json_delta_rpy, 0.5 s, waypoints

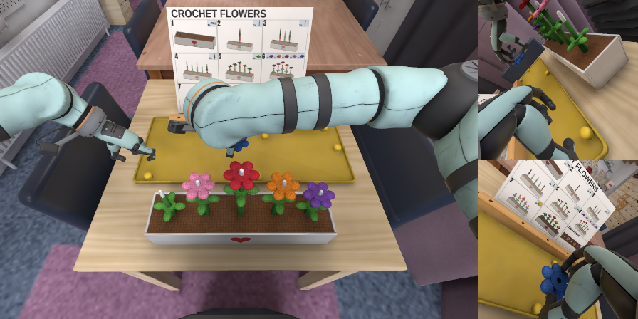R 519 7 875, 0 0 -100, 94 -34 0, 24, tips 13 15 90, 13 65 91, 5 38 54. L 513 248 817, 0 0 -100, 0 100 0, 33, tips 13 -8 92, 13 -70 92, 5 -36 62. Base. Head 0 40. Camera 207 2 1251, 58 0 -81, 0 -100 0

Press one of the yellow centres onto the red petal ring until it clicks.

{"right": {"position": {"x": -26.4, "y": 102.7, "z": 43.1}, "rotation": {"roll": 0.2, "pitch": -0.1, "yaw": 10.9}, "grip": 0.11, "thumb": {"thumb_x": 0.3, "thumb_y": 3.1, "thumb_z": -0.6}, "index": {"index_x": -0.1, "index_y": -3.4, "index_z": -0.7}, "middle": {"middle_x": 0.0, "middle_y": 0.0, "middle_z": 0.1}}, "left": {"position": {"x": 0.0, "y": -0.6, "z": 0.4}, "rotation": {"roll": 0.0, "pitch": -0.1, "yaw": 0.0}, "grip": 0.40, "thumb": {"thumb_x": 0.3, "thumb_y": -0.2, "thumb_z": -0.6}, "index": {"index_x": 0.0, "index_y": -0.2, "index_z": 0.0}, "middle": {"middle_x": 0.0, "middle_y": 0.0, "middle_z": 0.1}}}
